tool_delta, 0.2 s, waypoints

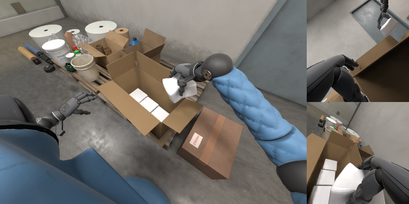R 108 365 357, -7 99 10, -28 -12 95, 82, tips 16 -1 125, 28 95 125, 6 100 125, -18 111 118. L -369 541 363, 50 67 54, -44 74 -51, 96, tips 17 13 122, 29 -106 123, 6 -107 125, -18 -107 121. Camera 989, 0 82 58, 100 0 0

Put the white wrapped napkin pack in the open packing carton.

R539528517501497488485t500520502i499489501m500490500r500498501 L513510516517501502500t500500500i500500500m500500500
